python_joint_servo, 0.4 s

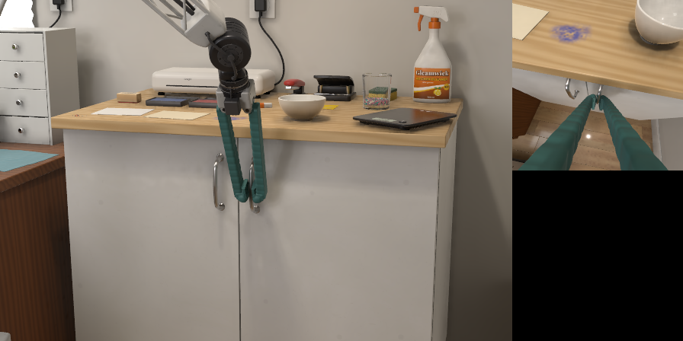R joints -47 21 109 34 37 108, 537 713 223, -3 45 -89, 100 7 0, 10. Torso joints 133. Camera 1129 -1123 717, -29 93 -22, 95 30 -1
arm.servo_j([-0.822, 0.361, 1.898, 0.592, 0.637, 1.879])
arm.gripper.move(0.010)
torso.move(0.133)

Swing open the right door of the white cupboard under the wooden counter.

arm.servo_j([-0.810, 0.352, 1.914, 0.601, 0.639, 1.854])
arm.gripper.move(0.000)
